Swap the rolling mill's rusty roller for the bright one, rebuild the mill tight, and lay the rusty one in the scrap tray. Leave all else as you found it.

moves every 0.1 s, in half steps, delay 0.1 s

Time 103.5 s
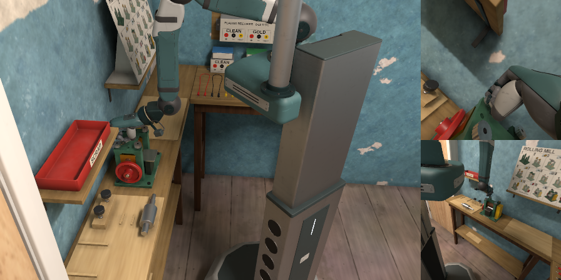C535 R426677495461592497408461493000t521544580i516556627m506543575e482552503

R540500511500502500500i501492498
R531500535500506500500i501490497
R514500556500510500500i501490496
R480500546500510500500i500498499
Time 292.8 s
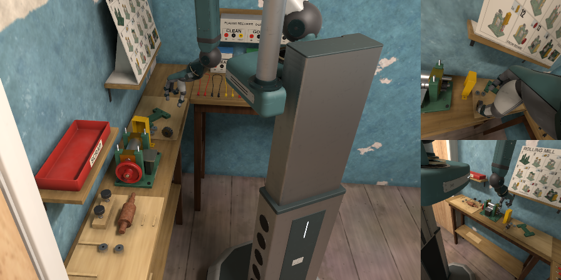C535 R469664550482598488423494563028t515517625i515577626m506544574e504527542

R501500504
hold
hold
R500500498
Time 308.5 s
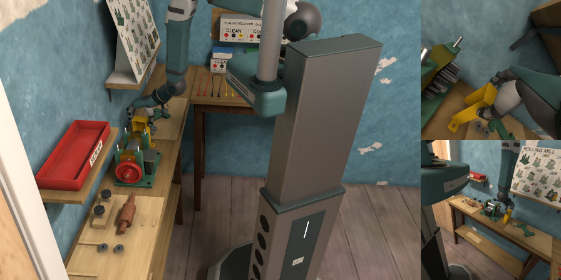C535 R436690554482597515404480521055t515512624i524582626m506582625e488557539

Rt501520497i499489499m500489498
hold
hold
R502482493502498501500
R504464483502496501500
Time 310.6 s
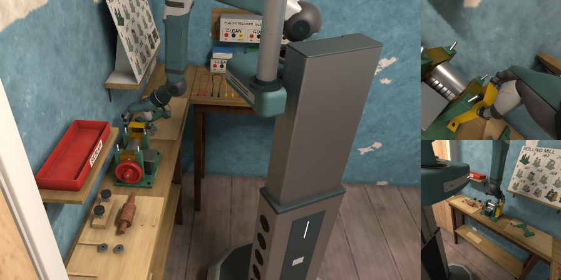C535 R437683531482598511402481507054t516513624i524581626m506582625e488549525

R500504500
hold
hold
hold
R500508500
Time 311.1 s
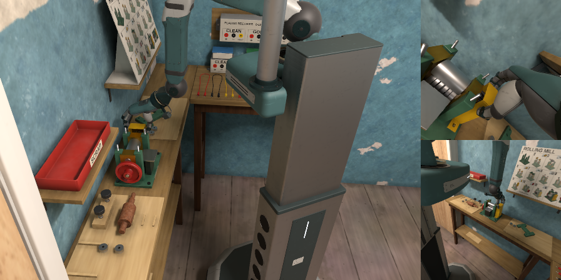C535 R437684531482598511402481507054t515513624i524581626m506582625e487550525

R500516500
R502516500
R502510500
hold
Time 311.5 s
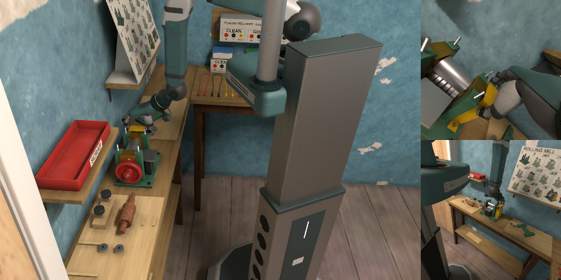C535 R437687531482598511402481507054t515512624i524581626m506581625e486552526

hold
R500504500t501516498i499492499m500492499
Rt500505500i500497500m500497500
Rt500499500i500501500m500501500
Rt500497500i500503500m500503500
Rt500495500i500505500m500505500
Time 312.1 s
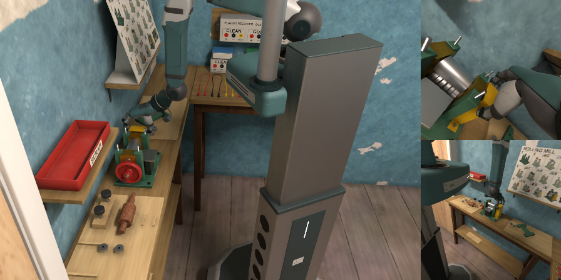C535 R437687531482598511402481506057t515511624i524582626m506583625e486553526

Rt500492500i500508500m500508500
Rt500494500i500506500m500505500
Rt500497500i500503500
hold
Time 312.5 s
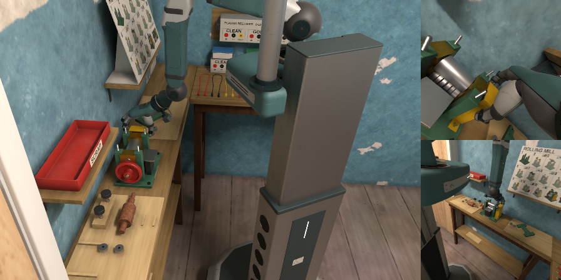C535 R438687531482598511402481507071t515504625i524590626m506590625e486553526

hold
R500476502t500511500i500490500m500490500
R504454509501502504500t500505500i500499500m500498500
R515462529499510515500i500497500m500496500
R525482551500516525500t500503500i500496500m500495500
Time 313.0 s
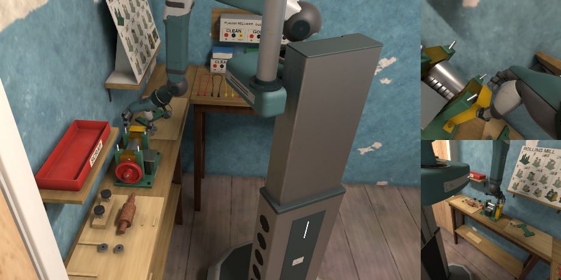C535 R438681533479597511403478508060t515510625i524585626m506585625e488549526

R527498569500520527500i500496500m500495500
R523510583499524523500t500504500i500496500m500496500
R514526591496526507500t500503500m500498500
R504538598490526494500t500510499i500494499m500494499
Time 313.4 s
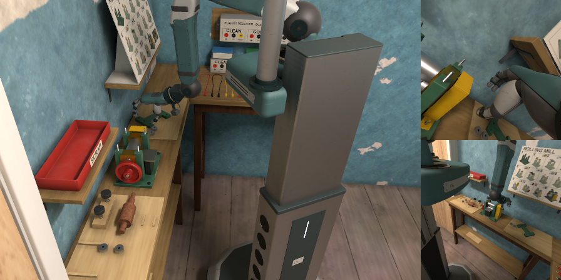C535 R443681548466593515410463524053t515513625i524581626m506580626e488554535

R493544598488524484500t500503500i500498500m500498500
R491548597486522479500t500499500m500501500
R492548599485522479500
R493548598485522481500
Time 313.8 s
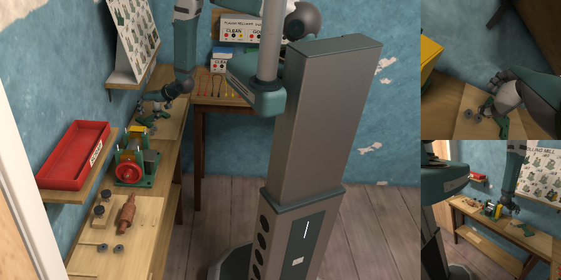C535 R442692569480597510413477543047t515516624i524579626m506578625e491559547

R495548598485520481500
R495546596486520485500
R496542585489518488500
R499534572491514490500
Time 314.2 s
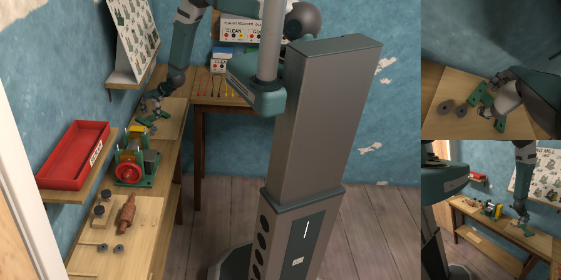C535 R441703589493600501419494558050t515515624i524579626m506579625e495568557

R500522551494510493500
R501512531497506497500
R501506514
R501502504
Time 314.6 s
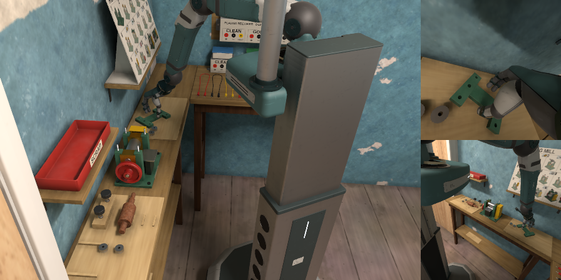C535 R441707599498600497422500563050t515515624i524579626m506579625e498575562

hold
hold
hold
R499512504498502500500
R500524506498504500500
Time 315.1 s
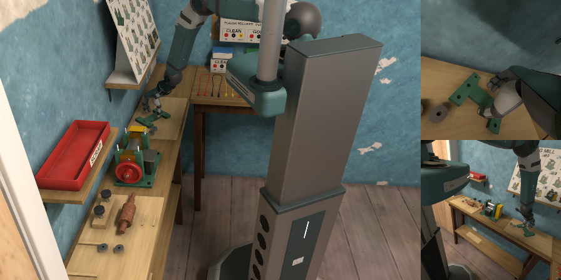C535 R441708599497600497423500563050t515514624i524579626m506579625e498576562

R501526504
R499520502
R500510500
hold
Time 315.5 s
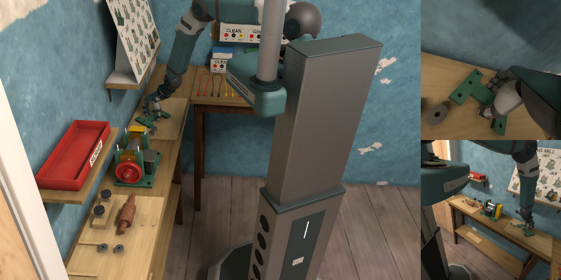C535 R440713600497600496423500564050t515514624i524579626m506579625e498581563

hold
Rt500505500i500495500m500495500
hold
Rt500505500i500494500m500495500
Rt500504500i500494500m500495500
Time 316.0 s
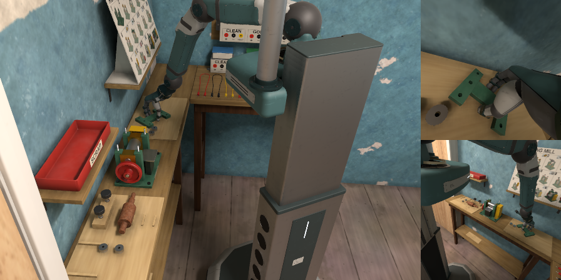C535 R441713600497600496423500564043t515517624i524576626m506576625e498582562

Rt500504500i500494500m500495500
Rt500504500i500494500m500495500
Rt500504500i500499500m500495500
Rt500501499i500497499m500499499
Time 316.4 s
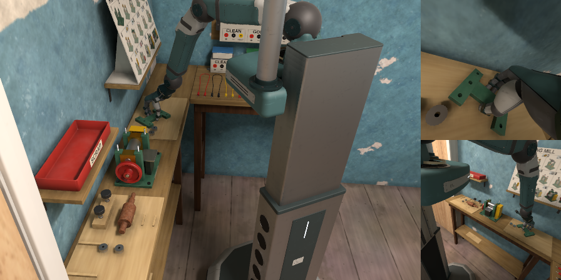C535 R440713600497600496423500564034t515522625i524570626m506570626e498582562

Rt501517496i499490497m500492497
Rt503533489i498481495m500485494
Rt505543481i497476492m499479491
hold
Rt505543481i496476491m499479491
hold
R500500500
hold
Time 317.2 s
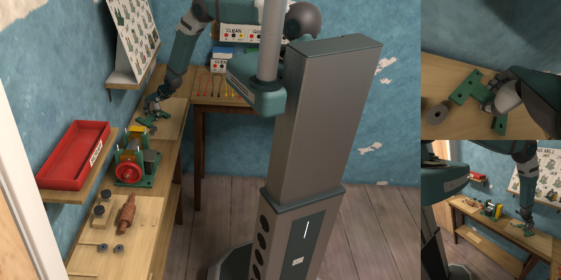C535 R441713600497600496423500564029t515524624i523568625m507569625e498582562

hold
R501474496
R505450488500498502500
R509432463503496505500
R522426433503492505500
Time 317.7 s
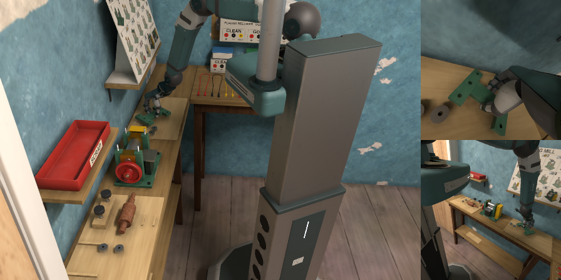C535 R441707598496600497423499564029t515524624i523568625m507569625e498576562

R527426417505488505500
R528432415505488505500
R530438412503488505500
R529440410504486507500
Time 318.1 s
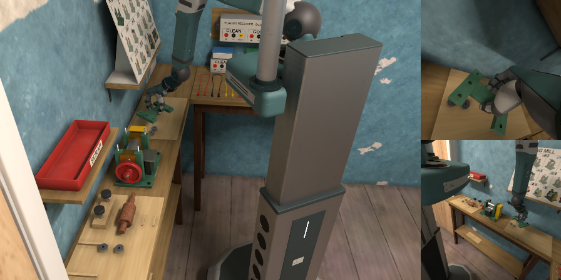C535 R447692580492600500418494557029t515524624i523568625m507568625e496558556

R531444410504486507500
R535446409503486505500
R532454414503486505500
R530460422503486505500
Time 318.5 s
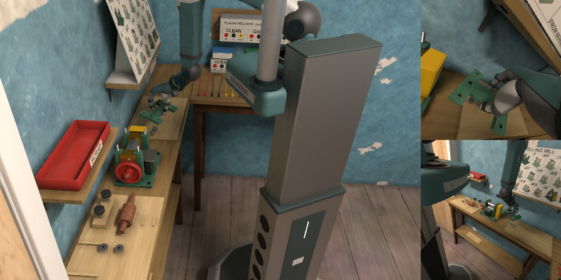C535 R454681561487599502413488547029t515524624i523568625m507568625e496546547

R525466428501486506500
R523468426501486506500
R514468416500482502500
R501468403500476500500
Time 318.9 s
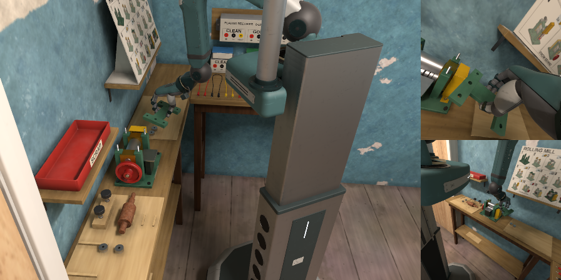C535 R460674545483598502409483537029t515524624i523568625m507568625e495540538

R475472401499474496500
R454480406498474490500
R434490415499476486500
R422494425498480484500
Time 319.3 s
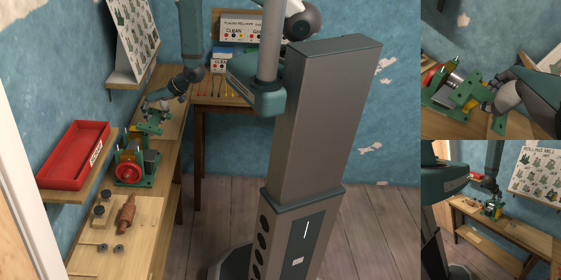C535 R453670524487599499403488519029t515524624i523568625m507568625e494534524

R424496434498484484500
R437498444499486488500
R457504461500492492500
R478510479499496496500
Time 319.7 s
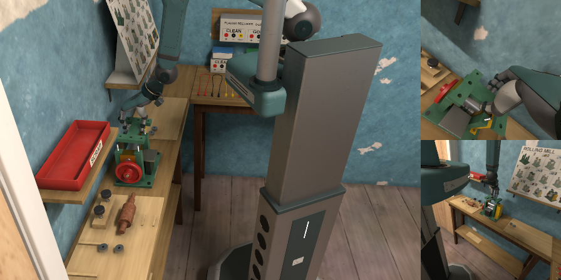C535 R438671512499600497400499507029t515524624i523568625m507568625e493534515

R491506490
R500500498
hold
hold
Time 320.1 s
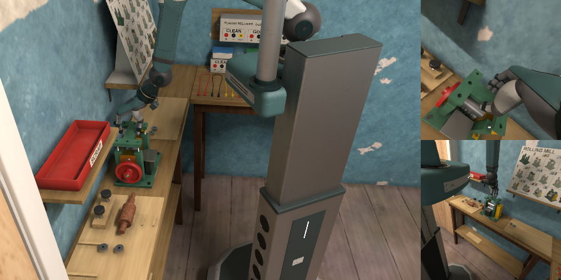C535 R436673510500600497400500506029t515524624i523568625m507568625e492536513

R500496502500500498500
R499500502499500496500
R499502502
R500504500
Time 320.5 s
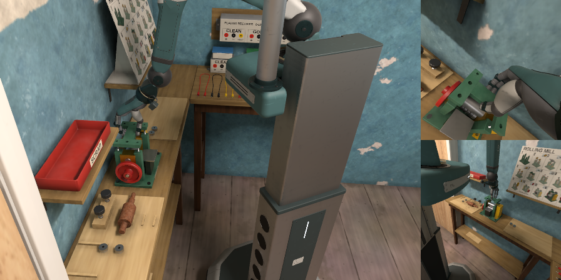C535 R436674510502600497400502506029t515524624i523568625m507568625e492537513

R502504500500500500500
R502502500
hold
hold
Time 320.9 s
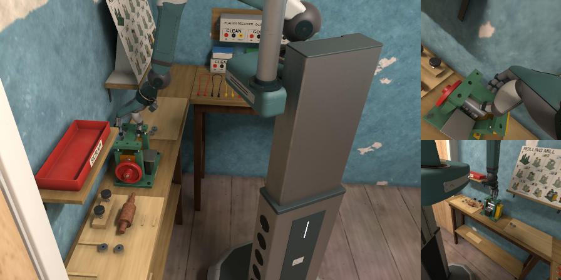C535 R436675510502600497400502506029t515524624i523568625m507568625e491538513

hold
R502506500
R500520500
R500520500
R502512501
